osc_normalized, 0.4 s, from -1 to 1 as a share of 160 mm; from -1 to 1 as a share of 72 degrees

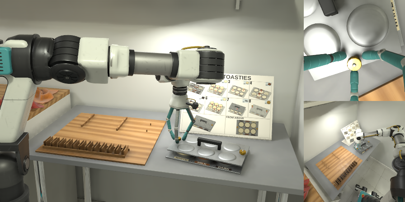R 429 -563 806, 0 -1 -100, -23 97 -1, 32, tips 0 -23 199, 20 11 199, -19 11 199. Base. Camera -870 -398 1421, 95 -4 -32, -3 -100 1

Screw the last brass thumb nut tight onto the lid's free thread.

[0.004, -0.001, 0.005, 0.003, 0.004, 0.651, 0.66, 0.000, 0.013, 0.000, -0.008, -0.004, 0.001, 0.013, -0.006, 0.000, 0.000, 0.000, 0.000]
